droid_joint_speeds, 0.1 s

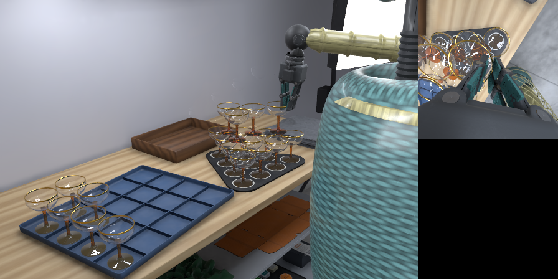R joints 136 79 57 117 -80 -91 -62, 604 -463 232, 11 2 -99, -98 -15 -12, 11. Torso joints 566. Camera -215 770 631, 66 -67 -34, -72 -69 -3

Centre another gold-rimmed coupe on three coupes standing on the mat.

[-0.04, 0.00, -0.04, 0.02, -0.04, 0.06, 0.02, 1.00, 0.000]
